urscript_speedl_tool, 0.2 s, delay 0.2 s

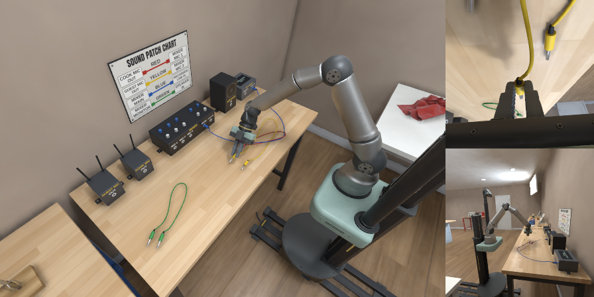R 65 810 695, -33 79 -52, 82 -2 -57, 12. Base. Camera 878, 1 74 67, 100 -1 0

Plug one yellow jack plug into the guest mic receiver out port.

speedl(in_tool([-0.144, 0.008, 0.106, 0.15, -0.20, 0.66]), a=5)
rq_move(255)
set_base([0.000, 0.000, 0.00])
